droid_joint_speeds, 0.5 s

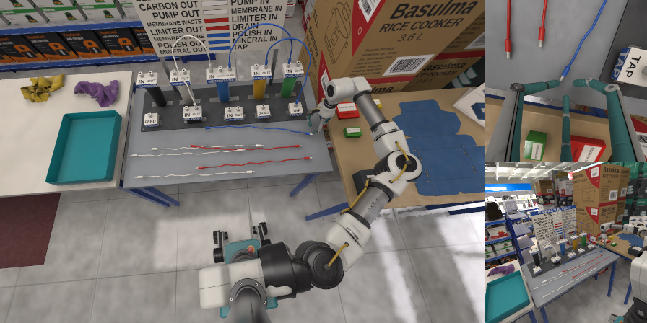R joints 102 61 -99 64 -87 85 -154, 634 -474 813, 0 0 -100, 93 -38 0, 33, tips 0 -23 200, 20 12 200, -19 11 199. Torso joints 239. Base. Camera 158 -20 1736, 35 -5 -93, -16 -99 -1

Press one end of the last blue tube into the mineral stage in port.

[-0.11, -0.02, 0.00, 0.03, 0.00, -0.11, 0.05, 0.81, 0.000, 0.000, 0.000, 0.000, 0.000, 0.000, 0.000, 0.000, 0.000, 0.000, 0.000, 0.000, 0.000]
